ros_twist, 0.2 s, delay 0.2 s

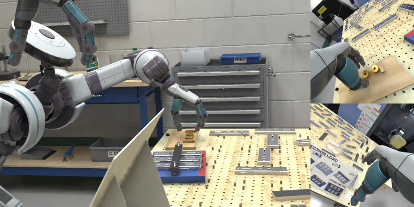R 561 -810 444, 0 0 -100, 100 0 0, 119, tips 21 -14 152, 30 130 154, 6 130 155. L 634 208 60, 1 0 -100, -100 -9 -1, 47, tips 21 -24 153, 33 -92 155, 9 -92 154. Camera 944 -1650 521, -22 96 -19, 97 22 -6

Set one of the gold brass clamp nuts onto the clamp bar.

right_twist: {linear: {x: 0.000, y: 0.000, z: 0.000}, angular: {x: 0.00, y: 0.00, z: 0.00}}
right_gripper: {position: 0.119}
right_thumb: {thumb_x: 0.000, thumb_y: 0.000, thumb_z: 0.000}
right_index: {index_x: 0.000, index_y: 0.000, index_z: 0.000}
right_middle: {middle_x: 0.000, middle_y: 0.000, middle_z: 0.000}
left_twist: {linear: {x: -0.007, y: 0.001, z: -0.085}, angular: {x: 0.00, y: 0.04, z: 0.00}}
left_gripper: {position: 0.045}
left_thumb: {thumb_x: 0.000, thumb_y: -0.008, thumb_z: 0.000}
left_index: {index_x: -0.001, index_y: 0.007, index_z: 0.000}
left_middle: {middle_x: 0.001, middle_y: 0.007, middle_z: 0.000}
